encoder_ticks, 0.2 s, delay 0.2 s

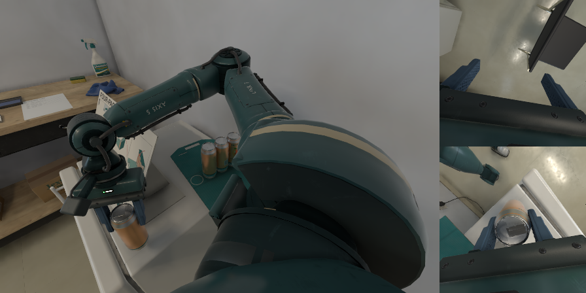R joints 105 54 -108 125 -76 75 -65, 345 -172 134, -11 14 -98, 75 66 1, 53. L joints 114 1 88 80 66 95 98, 391 545 295, 0 0 -100, 0 100 0, 110. Torso joints 414. Base. Head -63 38. Camera 69 -77 505, 36 -70 -61, -89 -45 0
3248,2667,820,3466,1178,2907,1311,53,3348,2056,3052,2959,2802,3133,3159,110,414,0,0,2048,1331,2479

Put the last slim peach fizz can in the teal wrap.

3299,2739,817,3531,1199,2921,1310,47,3348,2054,3051,2963,2802,3132,3157,110,415,0,0,2048,1333,2479
